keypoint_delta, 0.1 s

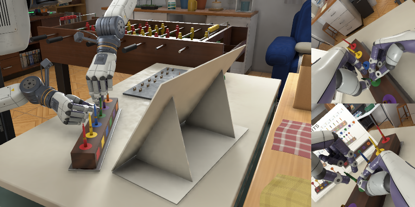R -183 374 822, 94 28 18, 18 0 -98, 0, tips 14 43 123, 17 49 124, 7 44 67, -10 42 60, -22 40 54. L -172 340 826, 2 100 0, 22 0 98, 4, tips 15 -33 125, 16 -60 125, 6 -44 74, -10 -41 66, -21 -39 59. Base. Camera 448, 0 40 92, 100 0 0

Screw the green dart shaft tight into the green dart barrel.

R504501501498500504500500496t502504499i501496499m500500500r500500499l501500499 L502500500494501497507501505t500500500i499501500m500500500r500500500l500500500 B500500500
